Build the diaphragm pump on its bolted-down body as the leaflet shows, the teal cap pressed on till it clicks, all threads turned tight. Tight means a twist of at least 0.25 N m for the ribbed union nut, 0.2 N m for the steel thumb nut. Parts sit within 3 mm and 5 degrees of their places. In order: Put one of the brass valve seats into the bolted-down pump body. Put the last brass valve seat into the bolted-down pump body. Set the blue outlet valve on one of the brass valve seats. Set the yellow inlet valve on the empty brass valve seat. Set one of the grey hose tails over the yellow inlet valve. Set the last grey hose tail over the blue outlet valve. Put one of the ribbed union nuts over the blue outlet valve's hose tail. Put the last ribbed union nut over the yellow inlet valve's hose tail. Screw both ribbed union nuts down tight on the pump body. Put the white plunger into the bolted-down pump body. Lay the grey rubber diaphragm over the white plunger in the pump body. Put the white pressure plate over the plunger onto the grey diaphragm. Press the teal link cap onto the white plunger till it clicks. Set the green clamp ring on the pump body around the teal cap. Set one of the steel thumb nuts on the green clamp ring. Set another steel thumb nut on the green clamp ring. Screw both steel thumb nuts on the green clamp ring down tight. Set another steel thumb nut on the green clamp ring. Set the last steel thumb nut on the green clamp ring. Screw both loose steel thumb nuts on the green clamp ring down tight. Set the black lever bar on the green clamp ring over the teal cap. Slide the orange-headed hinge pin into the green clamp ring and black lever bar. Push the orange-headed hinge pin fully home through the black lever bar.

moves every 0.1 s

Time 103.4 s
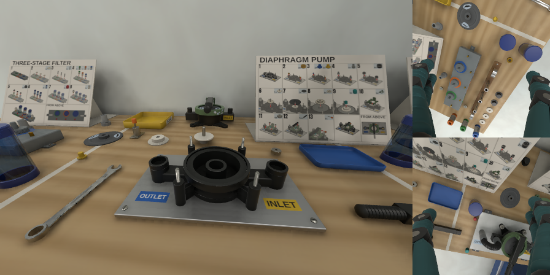C525 R620464335504596527598490519126t500425646i512574647m488574647e617425247 L386463316501598521526520406126t500575645i512426647m488426647e373428234 E500525

R515501499506549514500
R515503498506549515500
R514502500507549515500
R514502500507549515500e503499492
R515502499507549516500
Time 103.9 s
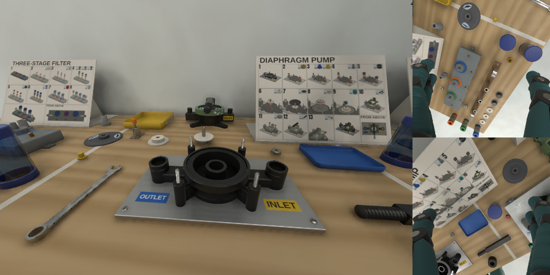C525 R628465335507594533572518433126t500425646i512574647m488574647e620425243 L386463316501598521526520406126t500575645i512426647m488426647e373428234 E500525

R514501499508549517500
R514502499508548517500
R515502499508547517500
R515501500509547518500
R514502500509547519500e502499494
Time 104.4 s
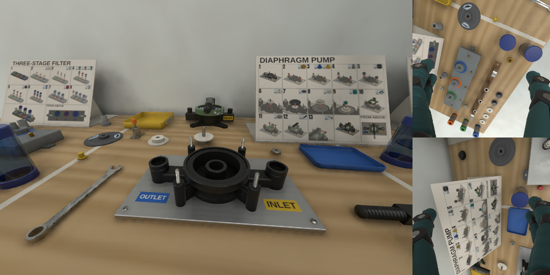C525 R636466334510592539483540410126t500425646i512574647m488574647e623427239 L386463316501598521526520406126t500575645i512426647m488426647e373428234 E500525

R514502499509547520500
R514501499509547520500
R515502499509546521500
R515503500510546521500
R515502499510546522500
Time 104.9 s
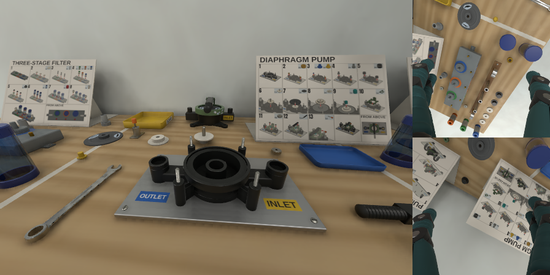C525 R644467334512589544409528469126t500425646i512574647m488574647e625428237 L386462316501598521526520406126t500575645i512426647m488426647e373428234 E500525

R514501499511545522500
R513502499510542521500
R508501500506526513500
R503500500502509504500
hold
